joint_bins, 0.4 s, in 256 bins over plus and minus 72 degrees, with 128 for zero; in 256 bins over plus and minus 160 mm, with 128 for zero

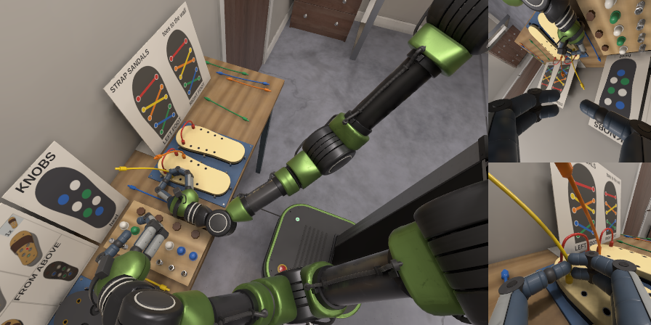R joints -51 29 43 83 51 13, 630 104 876, 76 -64 -3, -64 -76 13, 0, tips 0 -7 130, 12 6 131, -12 9 132. L joints 33 13 127 33 -97 -121, 536 308 1079, 44 -74 -51, 66 65 -37, 26, tips 0 22 130, 12 -21 131, -12 -21 131. Torso joints 598. Base. Camera 304 363 1586, 16 -46 -87, -93 -37 3

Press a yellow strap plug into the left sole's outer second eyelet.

128 128 128 128 128 128 1 128 128 128 128 128 128 128 128 128 128 128 128 128 128 128 54 128 128 128 128 128 128 128 128 128 128 128 128 128
